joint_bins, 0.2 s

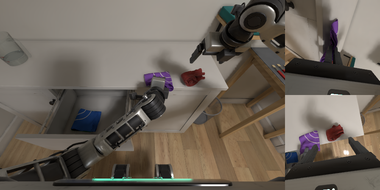R joints 59 53 -49 118 59 -97 52, 476 -242 970, 43 -1 -90, -2 -100 0, 100. L joints 16 -1 -55 102 -30 -66 137, 469 -74 847, 86 -20 -47, 45 -11 89, 5. Torso joints 388. Base. Head 0 54. Camera 113 0 1251, 58 0 -81, 0 -100 0

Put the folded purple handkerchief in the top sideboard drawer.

128 128 128 128 128 128 128 231 130 125 130 130 134 120 122 5 128 128 128 128 128 128
